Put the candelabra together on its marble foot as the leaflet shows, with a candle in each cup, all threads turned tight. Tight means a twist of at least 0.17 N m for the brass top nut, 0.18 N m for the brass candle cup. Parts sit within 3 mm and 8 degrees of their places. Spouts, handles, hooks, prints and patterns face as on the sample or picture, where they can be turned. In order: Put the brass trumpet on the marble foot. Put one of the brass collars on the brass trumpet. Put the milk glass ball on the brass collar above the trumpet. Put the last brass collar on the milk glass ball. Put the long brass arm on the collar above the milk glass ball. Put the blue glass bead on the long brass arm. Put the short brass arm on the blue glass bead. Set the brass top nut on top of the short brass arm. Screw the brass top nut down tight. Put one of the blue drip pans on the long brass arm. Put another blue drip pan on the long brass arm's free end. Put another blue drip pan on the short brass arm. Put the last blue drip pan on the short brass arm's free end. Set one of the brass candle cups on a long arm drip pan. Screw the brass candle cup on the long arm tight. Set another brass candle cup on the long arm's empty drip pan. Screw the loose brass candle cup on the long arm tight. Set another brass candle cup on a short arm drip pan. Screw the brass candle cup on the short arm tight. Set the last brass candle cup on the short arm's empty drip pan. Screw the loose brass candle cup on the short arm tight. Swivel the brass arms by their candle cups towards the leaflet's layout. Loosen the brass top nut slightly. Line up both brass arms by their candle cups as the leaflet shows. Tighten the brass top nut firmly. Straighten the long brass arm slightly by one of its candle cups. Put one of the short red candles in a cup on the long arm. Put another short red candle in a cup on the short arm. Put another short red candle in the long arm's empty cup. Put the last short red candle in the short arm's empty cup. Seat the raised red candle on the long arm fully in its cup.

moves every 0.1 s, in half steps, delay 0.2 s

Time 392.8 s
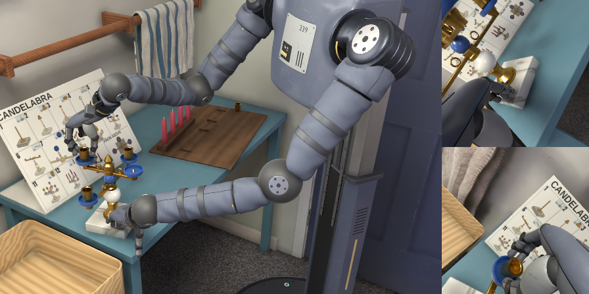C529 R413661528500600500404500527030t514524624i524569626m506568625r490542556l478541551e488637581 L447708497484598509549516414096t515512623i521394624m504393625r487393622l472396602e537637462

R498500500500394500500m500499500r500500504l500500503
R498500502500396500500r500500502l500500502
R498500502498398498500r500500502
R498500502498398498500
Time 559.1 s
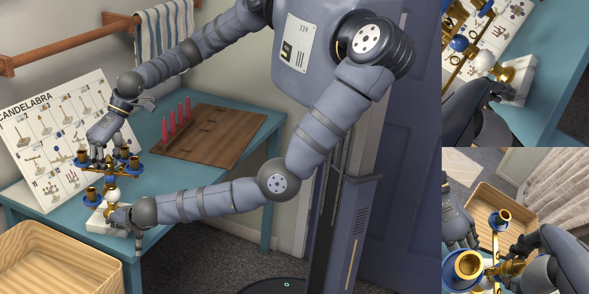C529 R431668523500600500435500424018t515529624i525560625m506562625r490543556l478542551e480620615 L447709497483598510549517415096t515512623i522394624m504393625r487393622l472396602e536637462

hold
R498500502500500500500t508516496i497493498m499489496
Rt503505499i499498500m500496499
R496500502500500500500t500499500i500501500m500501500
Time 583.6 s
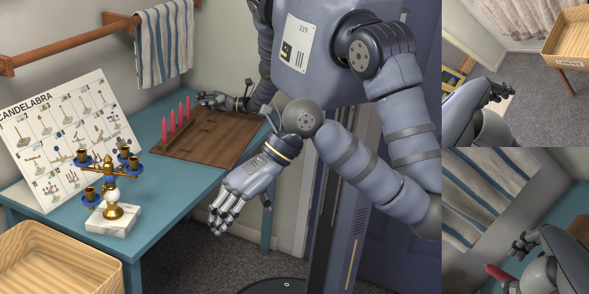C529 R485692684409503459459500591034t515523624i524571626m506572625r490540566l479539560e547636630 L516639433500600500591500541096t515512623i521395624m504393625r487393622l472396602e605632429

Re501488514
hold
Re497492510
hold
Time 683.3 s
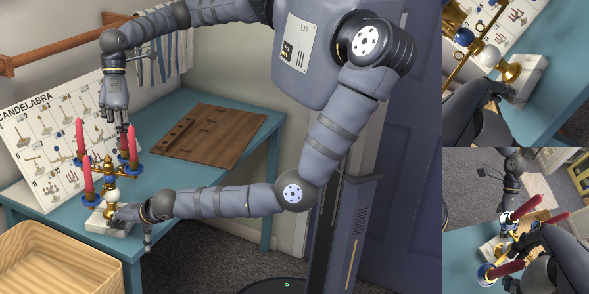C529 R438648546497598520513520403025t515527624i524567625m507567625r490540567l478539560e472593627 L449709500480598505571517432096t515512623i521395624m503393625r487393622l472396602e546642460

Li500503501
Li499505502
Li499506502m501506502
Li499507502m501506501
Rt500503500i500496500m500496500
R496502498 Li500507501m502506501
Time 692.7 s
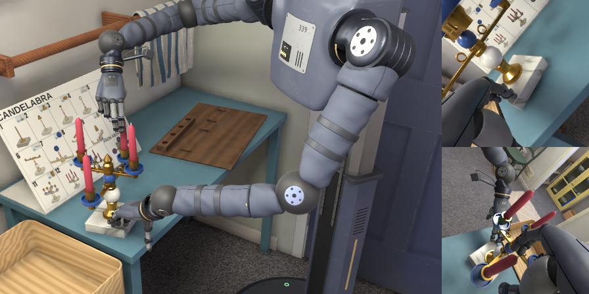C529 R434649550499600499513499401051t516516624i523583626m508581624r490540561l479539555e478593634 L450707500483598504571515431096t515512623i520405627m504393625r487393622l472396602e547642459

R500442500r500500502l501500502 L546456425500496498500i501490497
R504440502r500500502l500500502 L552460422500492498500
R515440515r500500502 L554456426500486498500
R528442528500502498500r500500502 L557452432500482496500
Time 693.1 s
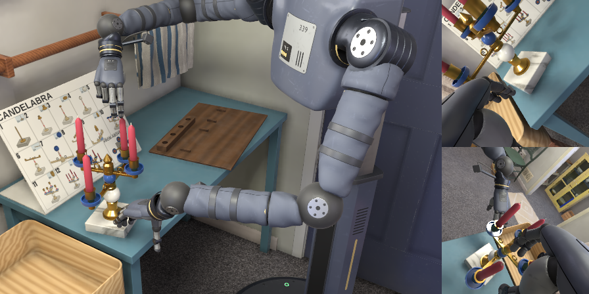C529 R434637550499600499513499401052t515514624i524581626m506580625r490540564l479539558e477590635 L458696485483599503573514433096t515512623i521396624m504393625r487393622l472396602e556642448

R537448541502504498500 L559448440500476496500
R539456543 L559446444498470496500
R531470535502502500500 L556444448498468494500
R520482522500502498500 L554444452500468494500
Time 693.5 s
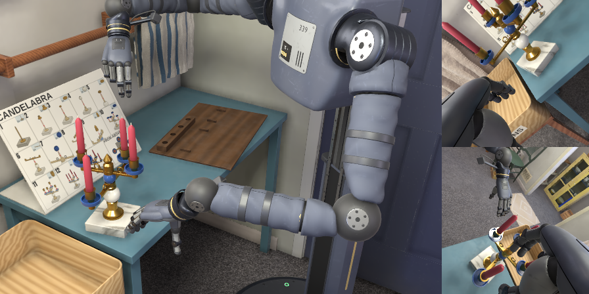C529 R440625555500600499511499401052t515514624i524581626m506580625r490540566l478539559e482583641 L470687472485599501581513443096t515512623i521394624m504393625r487393622l472396602e572641437

R509492509500502498500 L552446454502466494500
L552448456501466492500
L551446458501466492500
L549448460500466494500e540494499
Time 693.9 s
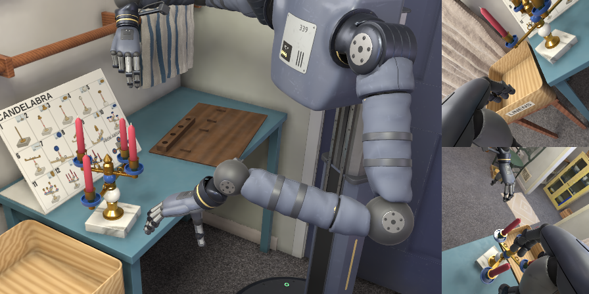C529 R445621561500600500510500400052t515514624i524581626m506580625r490540566l478539559e487578647 L484673460489599498594510468096t515512623i521394624m504393625r487393622l472396602e586639433

L541458465500472496500
L532468474502478496500
L524474480502484496500
L519480483500488496500
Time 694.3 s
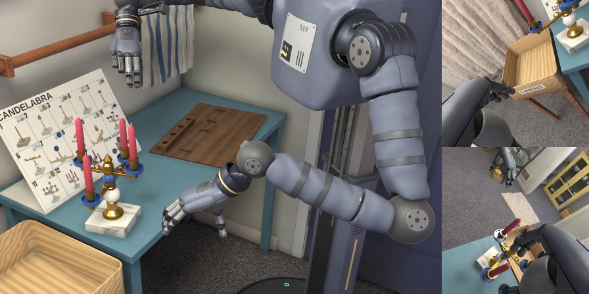C529 R445621561500600500510500400052t515514624i524581626m506580625r490540566l478539559e487578646 L494662452493600496599506491096t515512623i521394624m504393625r487393622l472396602e595637432

L515486487500490498500
L509490491
L504496496500498500500
hold
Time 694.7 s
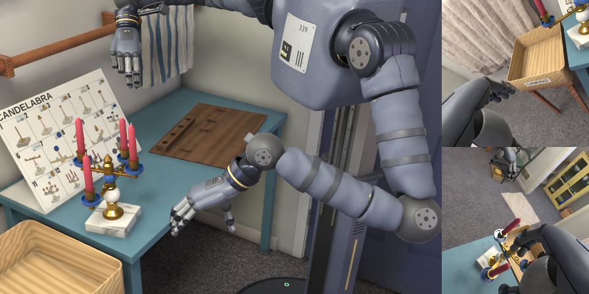C529 R445621561500600500510500400052t515514624i524581626m506580625r490540566l478539559e487579646 L498658448495600497600505500096t515512623i521394624m504393625r487393622l472396602e598636431

hold
hold
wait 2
R502498502
hold
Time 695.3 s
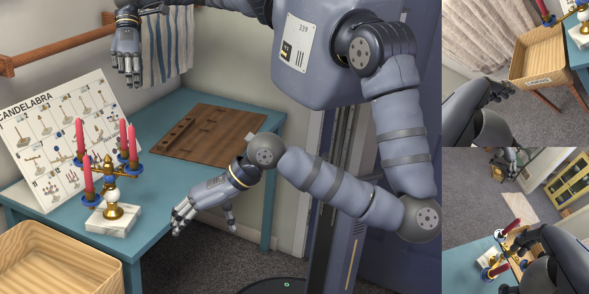C529 R445621561500600500510500400052t515514624i524581626m506580625r490540566l478539559e487579646 L498658448495600497600505501096t515512623i521394624m504393625r487393622l472396602e598635431

hold
hold
hold
hold
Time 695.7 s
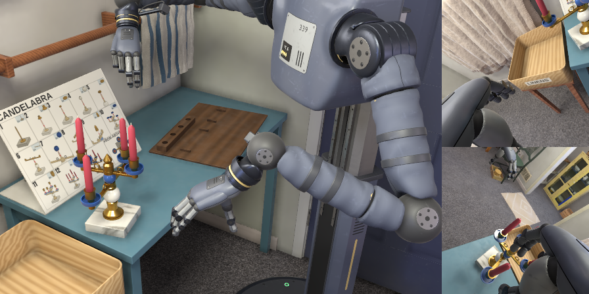C529 R445621561500600500510500400052t515514624i524581626m506580625r490540566l478539559e487578647 L498658448495600497600505501096t515512623i521394624m504393625r487393622l472396602e598635431

hold
hold
hold
hold
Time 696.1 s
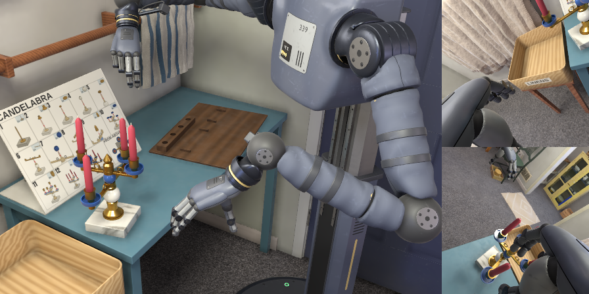C529 R445621561500600500510500400052t515514624i524581626m506580625r490540566l478539559e487578647 L498658448495600497600505501096t515512623i521394624m504393625r487393622l472396602e598635431

hold
hold
hold
hold
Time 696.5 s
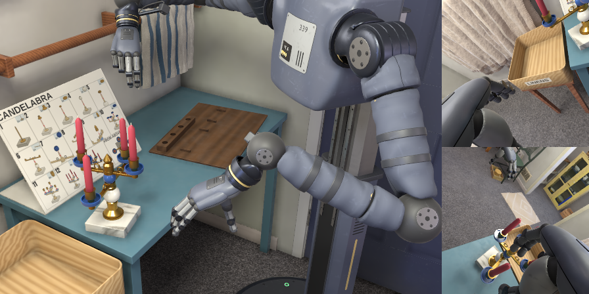C529 R445621561500600500510500400052t515514624i524581626m506580625r490540566l478539559e487578647 L498658448495600497600505501096t515512623i521394624m504393625r487393622l472396602e598635431

done
